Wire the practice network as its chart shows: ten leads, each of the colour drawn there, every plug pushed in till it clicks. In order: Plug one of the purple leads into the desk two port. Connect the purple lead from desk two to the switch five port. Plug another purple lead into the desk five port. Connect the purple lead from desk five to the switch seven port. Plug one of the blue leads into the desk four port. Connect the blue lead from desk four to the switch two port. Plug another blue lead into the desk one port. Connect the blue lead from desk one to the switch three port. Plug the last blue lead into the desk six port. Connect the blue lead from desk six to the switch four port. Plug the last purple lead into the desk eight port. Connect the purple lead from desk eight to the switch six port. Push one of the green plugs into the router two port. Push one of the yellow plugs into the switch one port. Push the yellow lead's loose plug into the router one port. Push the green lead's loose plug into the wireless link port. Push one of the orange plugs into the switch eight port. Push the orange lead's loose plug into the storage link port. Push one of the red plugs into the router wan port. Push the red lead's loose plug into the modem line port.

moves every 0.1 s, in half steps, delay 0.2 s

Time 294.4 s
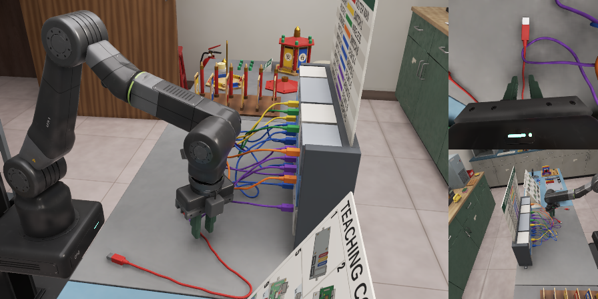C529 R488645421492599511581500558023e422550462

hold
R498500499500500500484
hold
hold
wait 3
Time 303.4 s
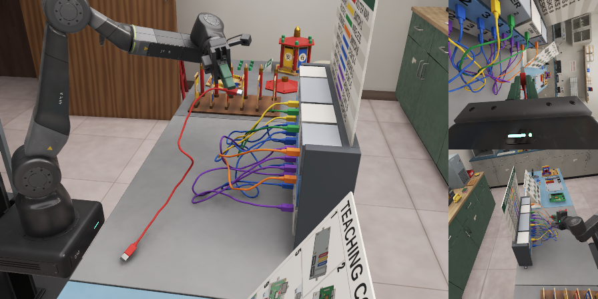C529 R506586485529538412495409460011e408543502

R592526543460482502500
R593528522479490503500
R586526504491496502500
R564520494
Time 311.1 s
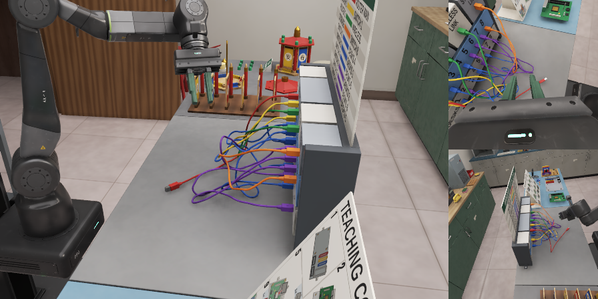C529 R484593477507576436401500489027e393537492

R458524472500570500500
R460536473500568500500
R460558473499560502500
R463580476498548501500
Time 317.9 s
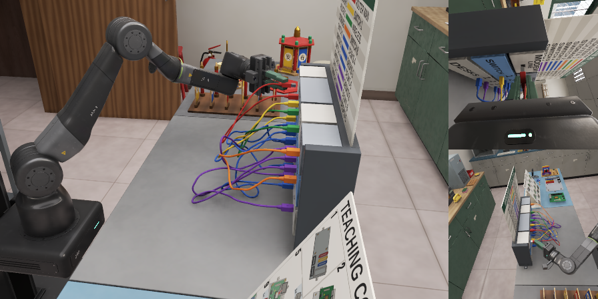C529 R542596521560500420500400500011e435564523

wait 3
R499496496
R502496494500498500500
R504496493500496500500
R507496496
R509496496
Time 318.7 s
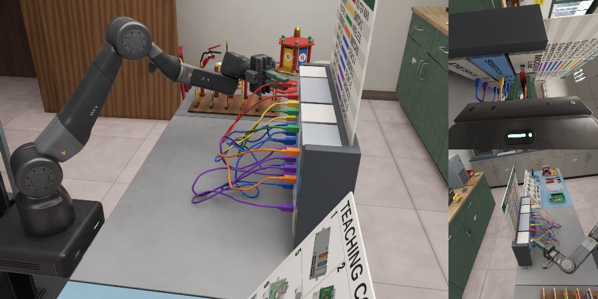C529 R542595521561500421500400500011e435564522

R509498498
R509498496
R511498497
R513498497
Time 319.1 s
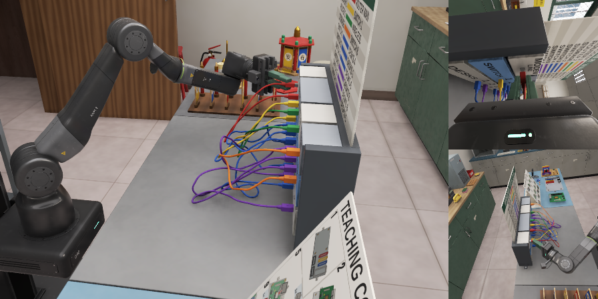C529 R545595520561500421500400500011e436565522

R511498497
R514498495
R514498495
R514498495
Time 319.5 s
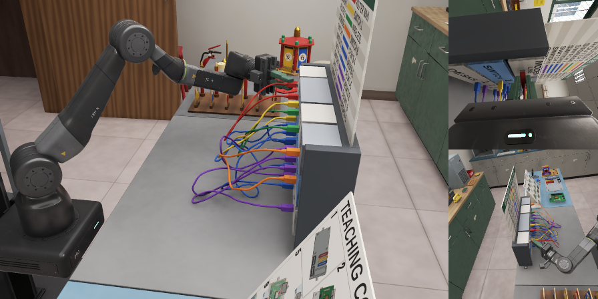C529 R546595520560500420501400500011e437566522

R514500495
R514500495
R516500496
R518500494
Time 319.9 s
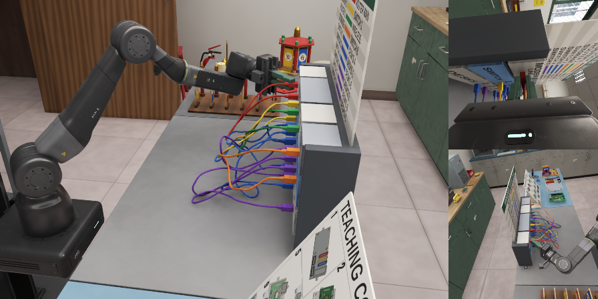C529 R547595520560500420500400500011e438567522

R520500495
R522500493
R520500495
R516500496
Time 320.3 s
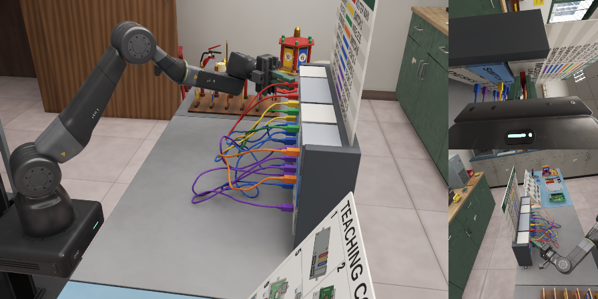C529 R547595520560500420500400500011e438567523

R509500496
R505498495
R501498496
R499498498
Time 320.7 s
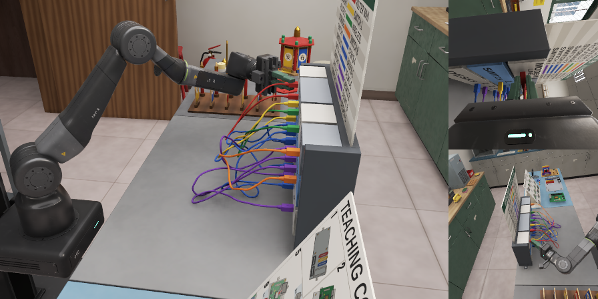C529 R547595520560500420500400500011e438567522

hold
R499498498
hold
hold
R499498498500500500515
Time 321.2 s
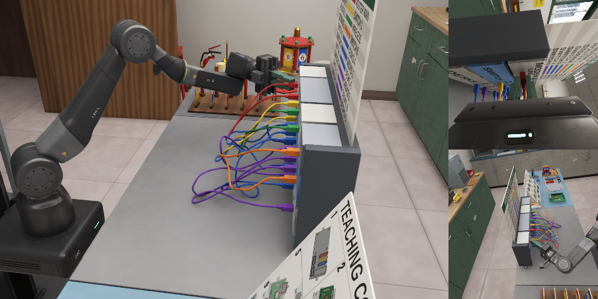C529 R547595520561500421500400500011e437566522

hold
hold
hold
hold
hold
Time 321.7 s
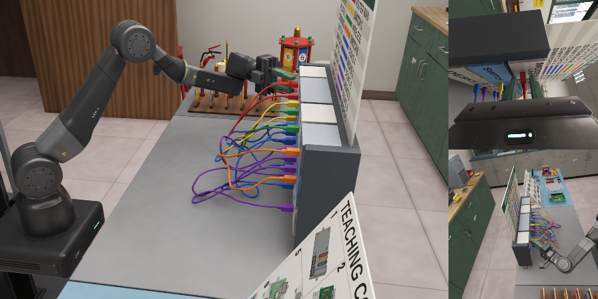C529 R547595520561500421500400500026e437566522

R493496502
R486496513
R474488522502500499500
R457472528509500498500
R444458525521502497503
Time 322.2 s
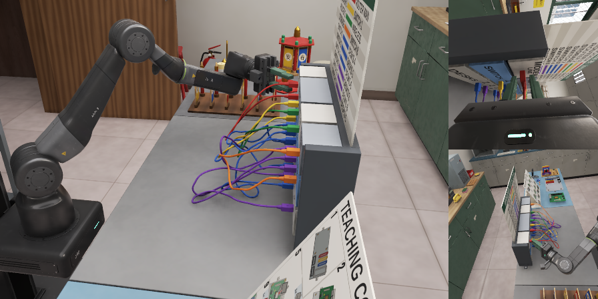C529 R545595522561500421500400500026e437566523

R439452513538506496500
R439456503553508493504
R439460496562508493500
R436466493563508496500
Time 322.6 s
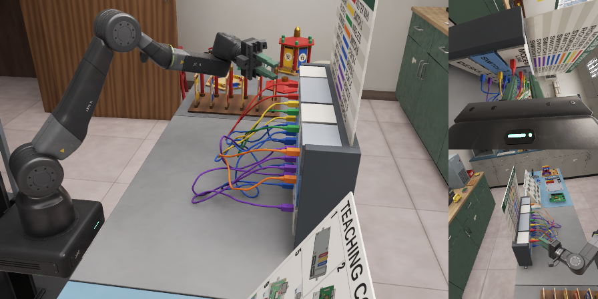C529 R534587526559514421497402480030e428559523

R433470495563508498500
R433472495561508497504
R434474493557506496500
R439476494546504498500
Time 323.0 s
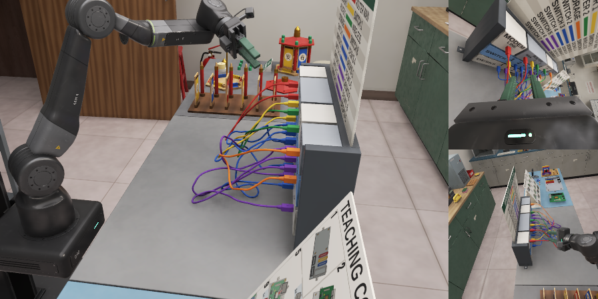C529 R520580525556547432492421439034e414549516

R452482496529504499500
R468488496514502502500
R485494496
hold
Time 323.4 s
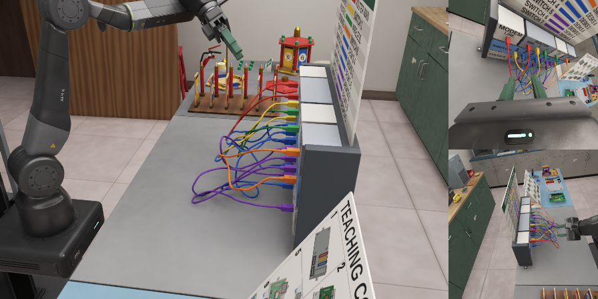C529 R509576525555564446488442419034e401542507

hold
hold
hold
hold
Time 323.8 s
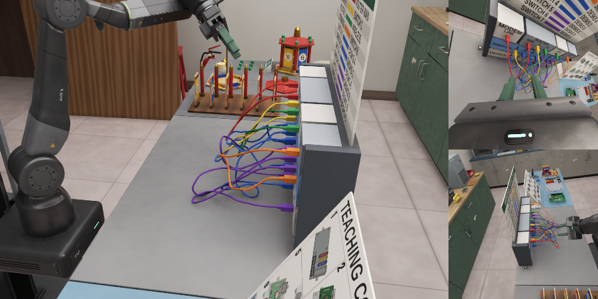C529 R508576524555565447489443419034e400541506

hold
hold
hold
hold
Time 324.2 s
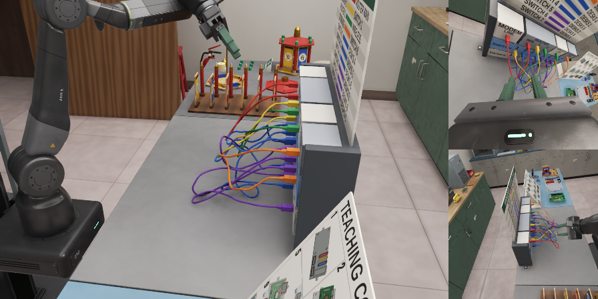C529 R508576524555565447489443419034e400541506

hold
hold
hold
hold
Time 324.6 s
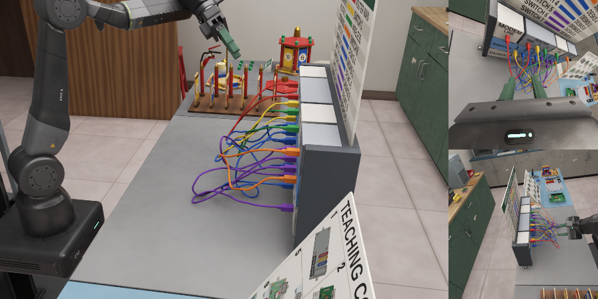C529 R508576524555565447489443419034e400541506

done
